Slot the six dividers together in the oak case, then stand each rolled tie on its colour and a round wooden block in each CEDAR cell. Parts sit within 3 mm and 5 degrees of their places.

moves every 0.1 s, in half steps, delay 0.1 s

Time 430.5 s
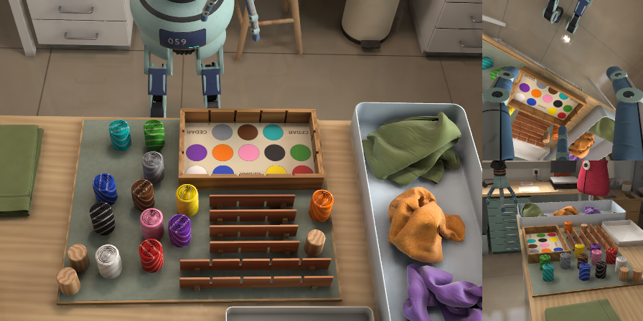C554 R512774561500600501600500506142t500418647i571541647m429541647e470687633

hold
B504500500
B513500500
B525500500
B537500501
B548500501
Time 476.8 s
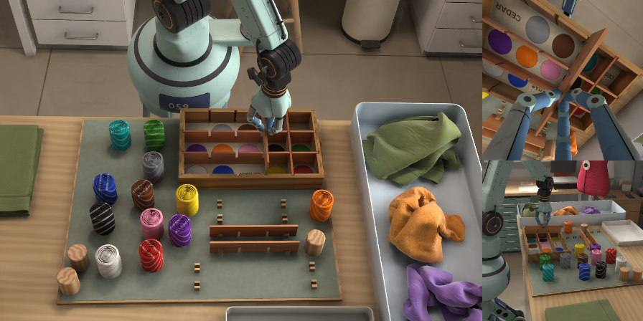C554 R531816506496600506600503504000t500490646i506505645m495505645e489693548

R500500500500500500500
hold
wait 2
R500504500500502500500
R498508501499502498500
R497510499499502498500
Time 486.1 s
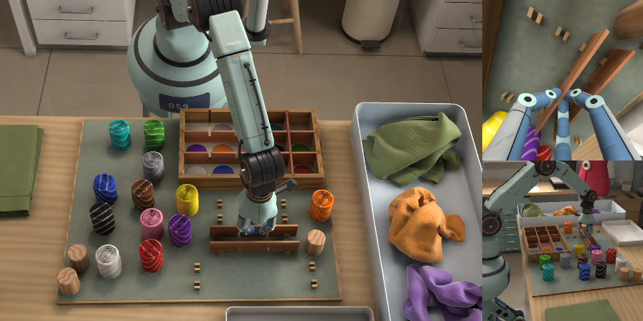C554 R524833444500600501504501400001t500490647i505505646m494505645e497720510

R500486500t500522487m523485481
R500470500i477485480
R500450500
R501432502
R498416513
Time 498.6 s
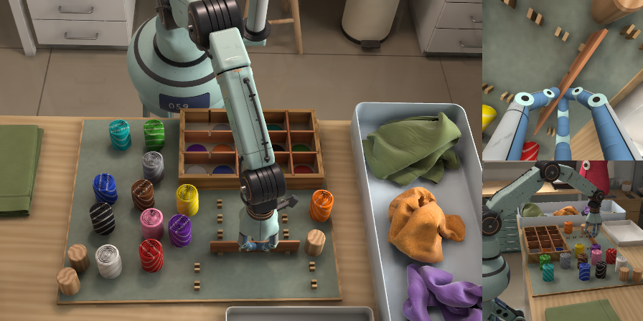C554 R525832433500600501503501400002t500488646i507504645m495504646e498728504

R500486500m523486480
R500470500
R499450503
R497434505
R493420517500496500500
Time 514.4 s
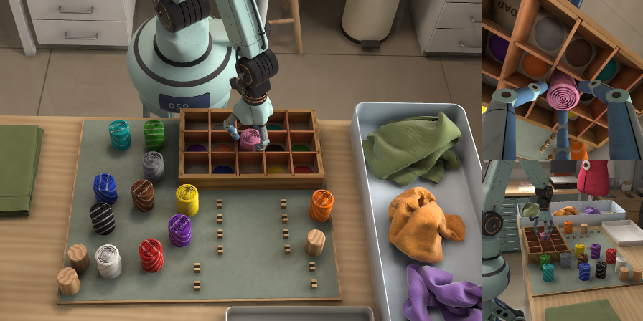C554 R522822506500600501600500504056t500464646i532518646m469518647e486692550

R469428481500514500500
R447434467500520500500
R426450452501524502500t500499500
R415470445501524502500
R410484441499524503500
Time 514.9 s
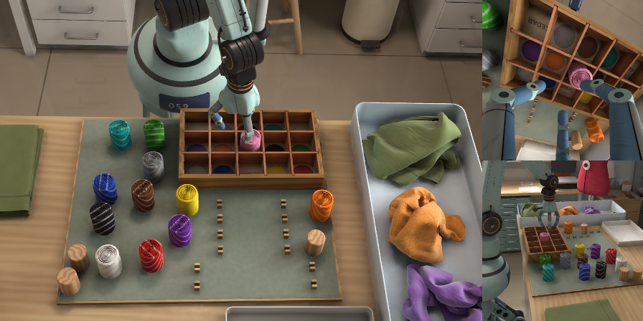C554 R508806497500600501599500487063t500461646i534520646m466520647e479689558

R408494442499524503500
R408500442499526503500
R407502440499526503500
R407502440499524503500
R408502442500524500500
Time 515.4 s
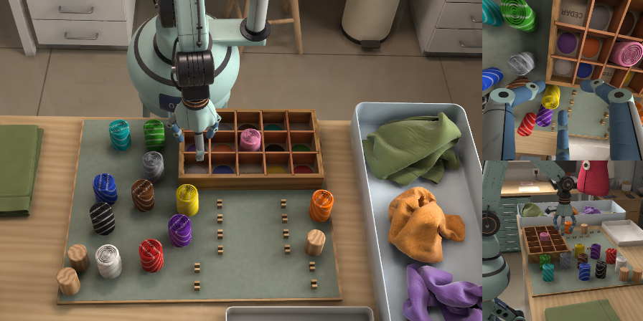C554 R483805481500600501593500464063t500460646i534520646m466520647e477691550

R408502442500526500500
R407502440499524503500
R408502442499524503500
R408504442499526503500
R408506442499526503500
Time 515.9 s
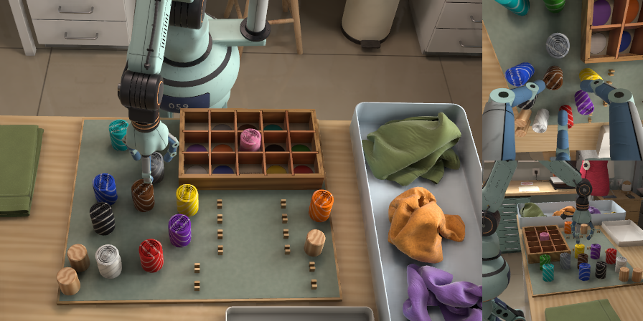C554 R458805465501600501582500443063t500460646i534520646m466520647e471697536

R410514441499524503500
R413524444499524503500
R431542455498520501500
R450556468498514501500
R473550481501508502500
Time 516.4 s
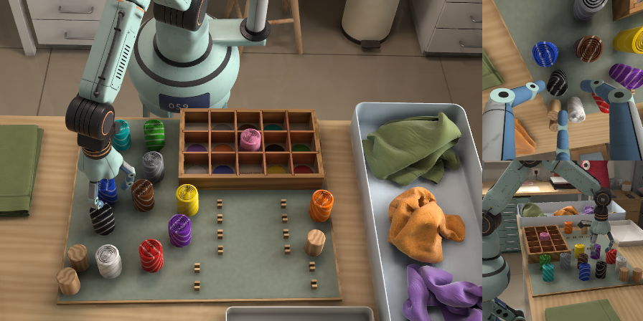C554 R436812451501600501569500427063t500460646i534520646m466520647e461708521

R491534492
R500516500498500501500
hold
R500500500
hold
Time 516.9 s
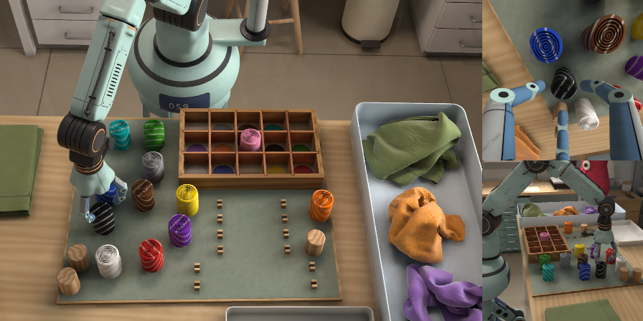C554 R434818449500600501567500426063t500460646i534520646m466520647e460710519

hold
hold
R503518497
R504536494
R503538497t500504500i495497499m505497499
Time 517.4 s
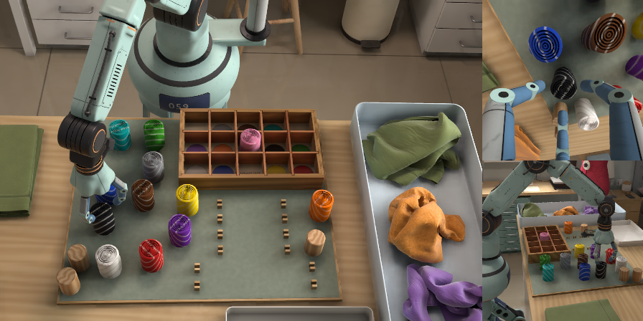C554 R434821449500600501567500426063t500460646i534520646m466520647e459711517

R502530499i496498500m504497500
R500518500t500502500i499499500m501499500
Rt500505499i494496499m506496499
R500502500t500504500i497498500m504498500
Ri496498500
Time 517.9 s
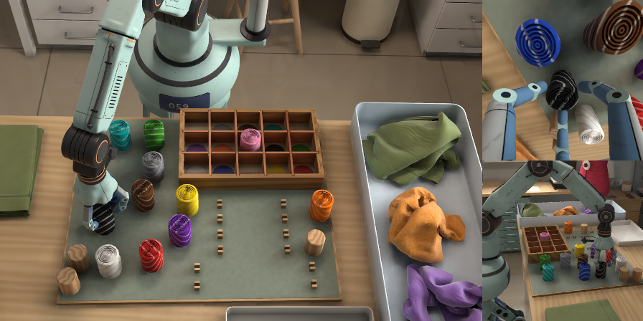C554 R434826449500600501567500426053t500465646i530517646m471517646e459713515

Rt500498501i500500501m499501501
Rt500503499i495497499m506497498
Rt500509497i489493496m512493495
Rt500513496i484491494m517490494
Rm515491494
hold
R500496500
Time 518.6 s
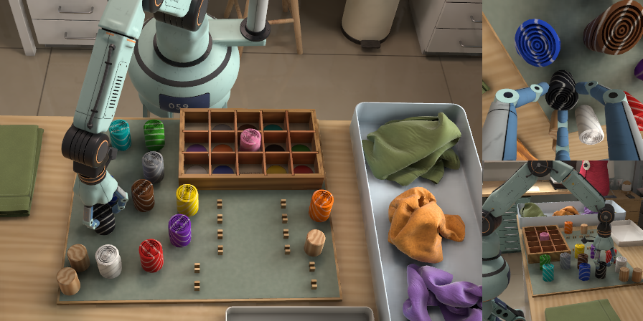C554 R434827449500600501567500426047t500468646i527515646m473515646e459713515

R500482500
R500462500
R505436503
R515414508
R533412519
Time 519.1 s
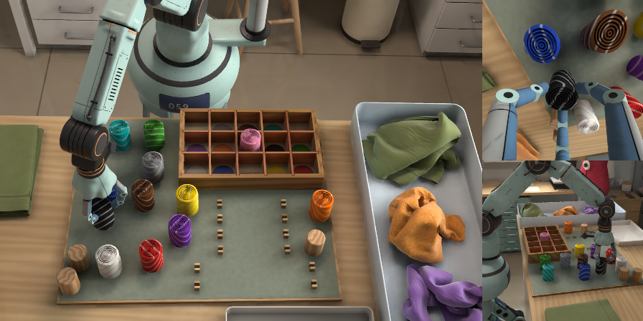C554 R435818449500600500567500426047t500468646i527515646m473515646e460710519

R554418531
R572440540
R586460546
R592478550
R594490552
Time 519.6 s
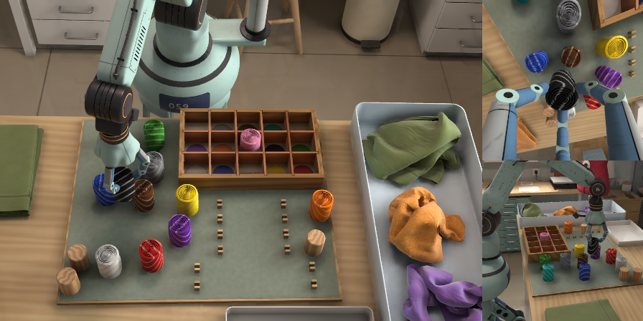C554 R453799459499600500567500426047t500468646i527515646m473515646e471696537

R594498552
R597500553
R597500553
R596500551
R596500551
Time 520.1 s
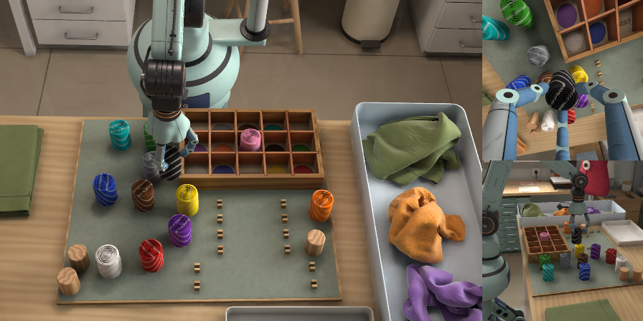C554 R479798473499600500567501426047t500468646i527515646m473515646e477691550

R594500552
R594500552
R596500551
R596500551
R596500551
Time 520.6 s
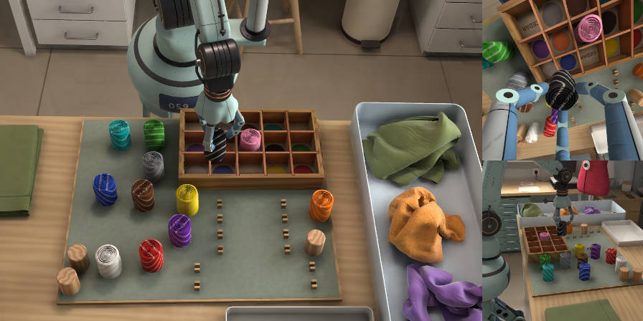C554 R505798488499600500567501426047t500468646i527515646m473515646e479689557

R596500551
R597504553
R594512552i485494495
R591524548503500497500
R570540536
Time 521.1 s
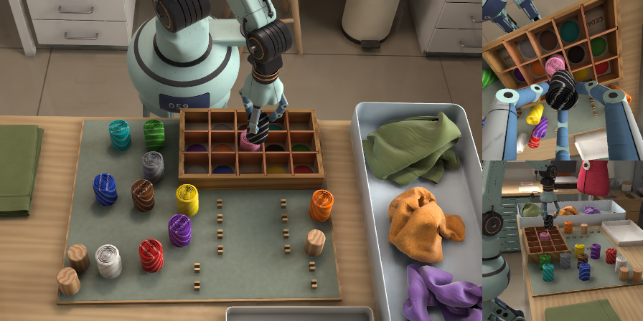C554 R530800502498600500567501426047t500468646i527515646m473515646e483690556

R547552523
R523544512
R508528504
R500512500
R499504498
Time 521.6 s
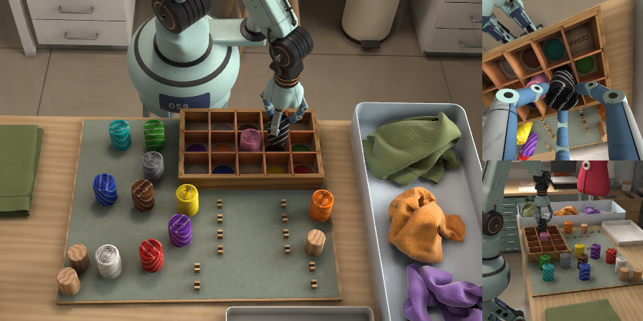C554 R539810507499600501567501426047t500468646i527516646m473515646e489692551

hold
hold
hold
R500520500
R500542500498500501500
R501556497
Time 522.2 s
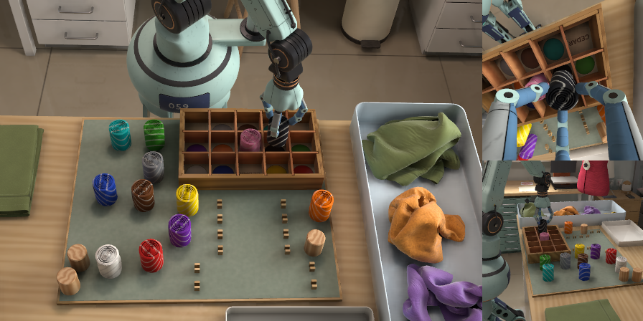C554 R539811506500600501567501426047t500468646i527516646m473515646e490692550

R501556497
R500544500
R500526500t500509497i489494496m512494496
Rt500503499i496498499m504498499
Rt500499500i501501500m499500500
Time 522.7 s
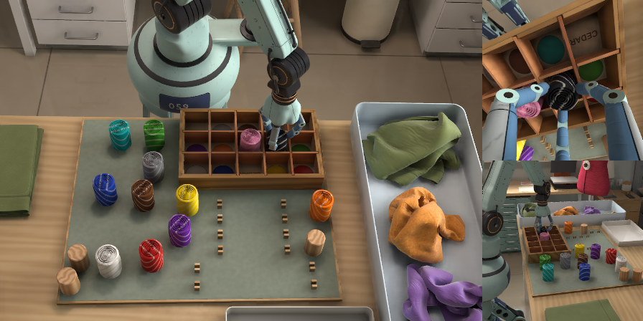C554 R539824506499600500567501426047t500468646i527515646m473515646e496696543

Rt500497500i502502500m498501500
Ri502501500
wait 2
Rt500501500
Rt500500501i501501500m499501500
Ri502501500m498501500
Rt500499500
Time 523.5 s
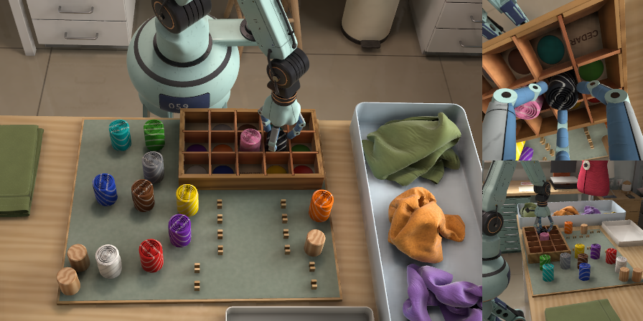C554 R539824506499600500567501426054t500465647i530518646m470517646e496696544

R500498500t500499500
R498484501m499501501
R495466497t500496500i503502500m497502500
R483446487500502500500
R466434471500506500500
R445444453500508500500
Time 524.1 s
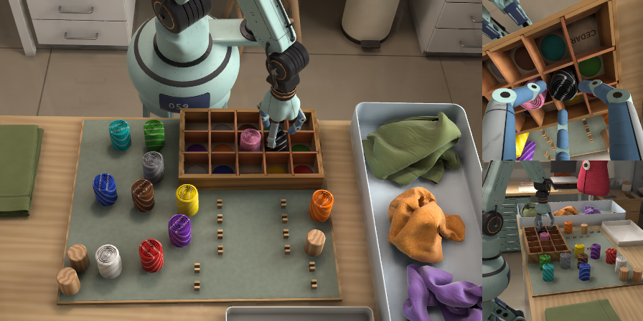C554 R536815504500600500566500425061t500461646i533519646m467519646e489692549

R430460439500510500500
R421476431500510500500
R418490430501510502500
R418498428501512502500
R418500428499510503500
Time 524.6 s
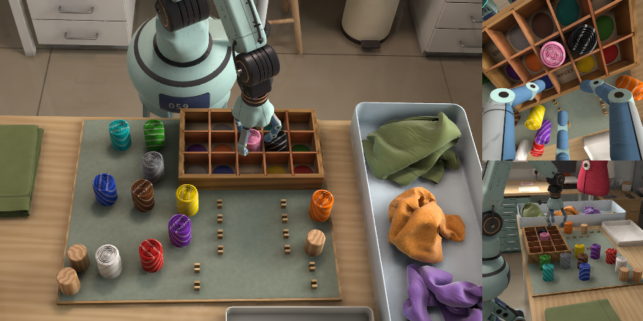C554 R517807487500600501559501419063t500460646i534520646m466519646e484692547

R418502428499510503500
R418502430499510503500
R418502430498510501500
R418502428498512501500
R416502428499512503500
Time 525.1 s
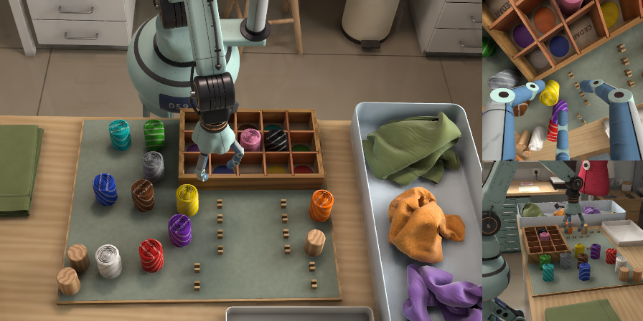C554 R494807467501600501551500414063t500460646i534520646m466519646e480696537

R418502428499510503500
R418502430499510503500
R418502430498510501500
R418500428500510500500
R418500428501510502500
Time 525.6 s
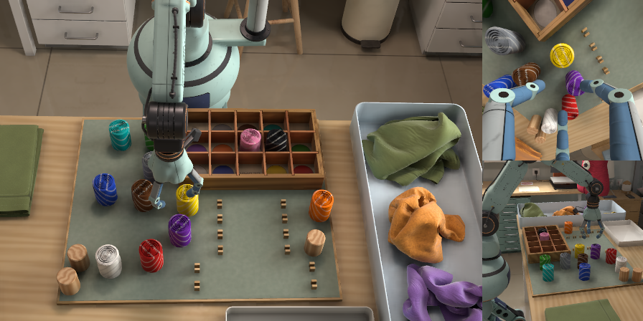C554 R472807447501600501542501409063t500460646i534520646m466519646e474705522

R418502430499510503500
R419502432498510501500
R419508432498512501500
R422518433499510503500
R435534443499508503500
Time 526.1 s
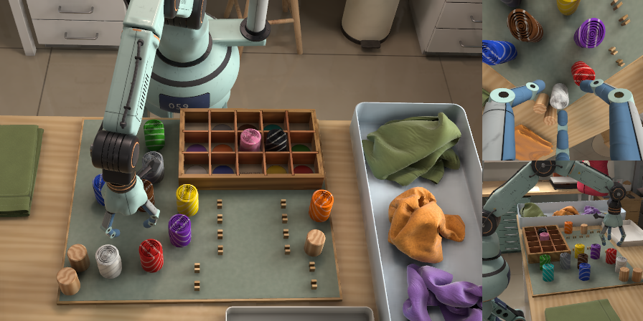C554 R449809428500600501532501405063t500460646i534520646m466519646e464721507

R456548460
R476542478498502501500
R493528492
R500514500
hold
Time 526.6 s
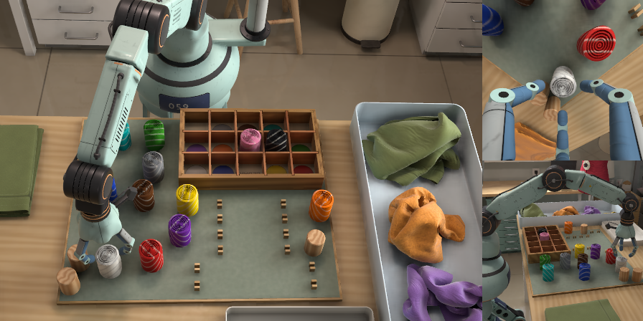C554 R441818421500600501529501404063t500460646i534520646m466519646e460729501

hold
hold
hold
R502518499
R501534497
R501538497t500504499i495497499m505497499
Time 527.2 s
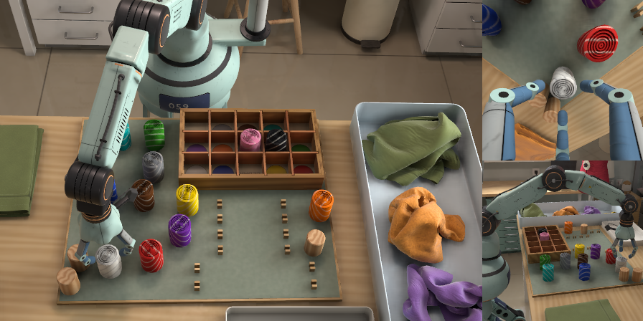C554 R441821421500600501529501404063t500460646i534520646m466519646e460731500

R501530497t500504500i497498500m503498500
R500518500t500502500i500500501m500500501
Rt500504499i495497499m505497499
R500502500t500504501i497498501m503498501
Ri496498500m504498500
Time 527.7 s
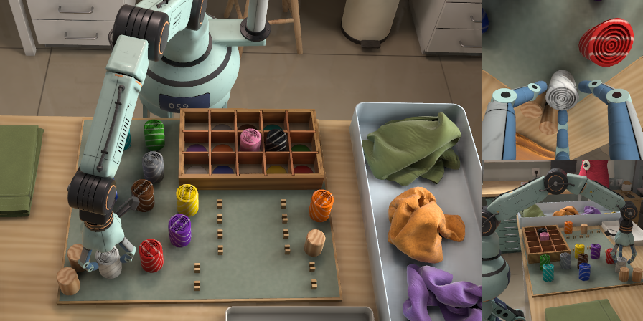C554 R441827420500600501529501404054t500465646i530517646m470517646e460732499

Rt500503501i497498501m500500501
Rt500502499i498499499m502499499
Rt500507497i492495497m509495497
R500500500t500512496i486492494m516491494
Rt500513496i484491494m517490494
hold
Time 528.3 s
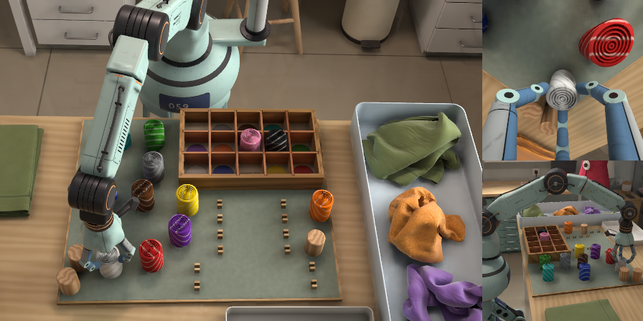C554 R441827420500600501529501404047t500468646i527516646m473516646e460732499

R500496500
R500482500
R501464504
R509440514
R519422527
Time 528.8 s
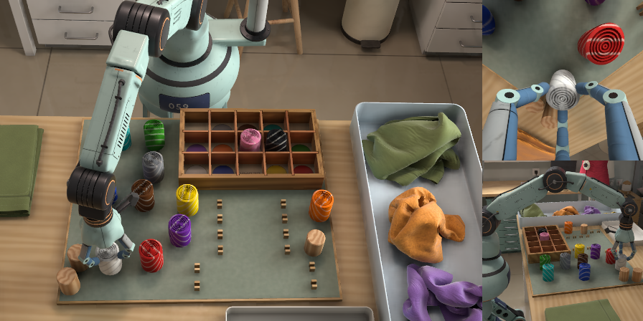C554 R442819422500600500529500404047t500468646i527516646m473515646e461728502

R535426550
R549444568
R557464580
R559482586
R562492587
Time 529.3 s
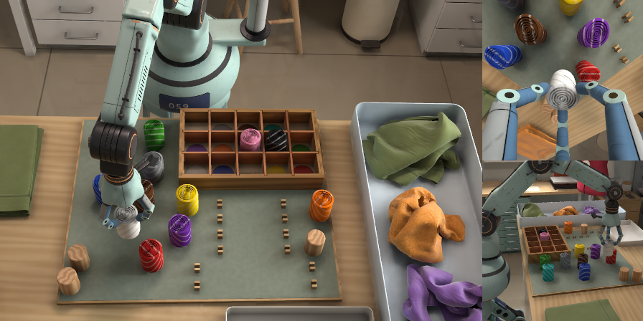C554 R455806440499600500529500404047t500468646i527516646m473515646e469708519

R562496589
R562498589
R562500587
R562500587
R562498587
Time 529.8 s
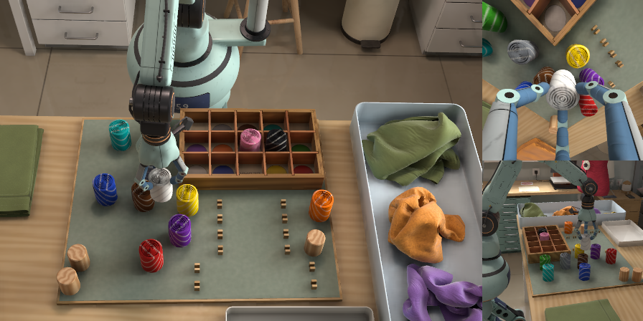C554 R472805464499600500529500404047t500468646i527516646m473515646e475696538

R562498589
R559500586
R554508575
R543516562
R526522536
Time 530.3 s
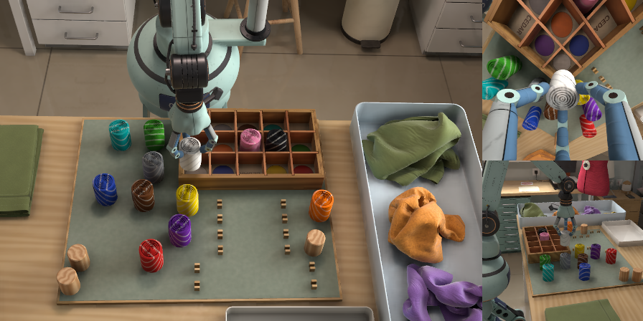C554 R487807486499600500529500404047t500468646i527515646m473515646e478690554

R510522511
R500514500
R499504498501500497500
hold
hold
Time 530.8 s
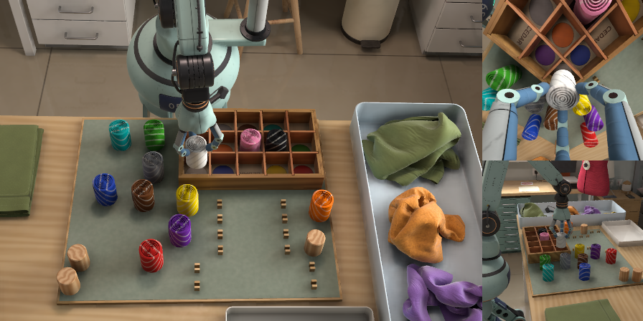C554 R488810488500600501529501404047t500468646i527515646m473515646e478690553

hold
R500522500
R502542499
R502554499
R502554499
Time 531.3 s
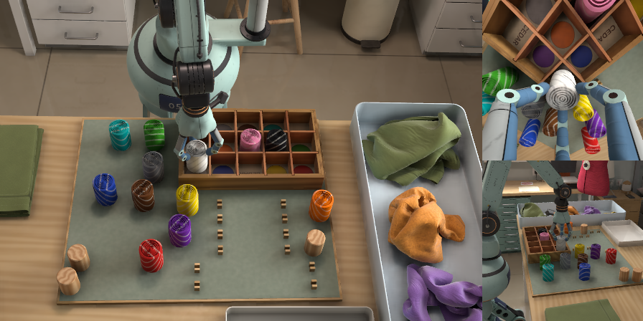C554 R488817487500600501529501404047t500468646i527515646m473515646e479692547

R500542500
R500526500t500509497i489494496m512493496
R500512500t500503499i496498499m504498499
R500502500t500499500i501501500m499500500
Rt500497500i503502500m497502500
